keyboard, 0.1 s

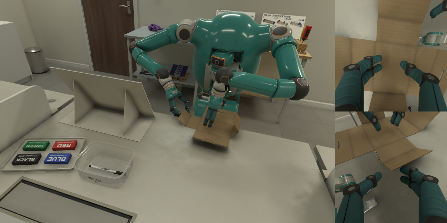R 107 589 876, 50 66 -55, -74 1 -67, 40, tips 0 -29 146, 12 27 147, -12 28 146. L 216 555 765, -11 99 5, 31 -1 95, 40, tips 0 29 146, 12 -28 147, -12 -27 147. Base. Camera 1345, 2 56 83, 100 -4 0

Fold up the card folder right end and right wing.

L> d16 f3 s7 l2 x1
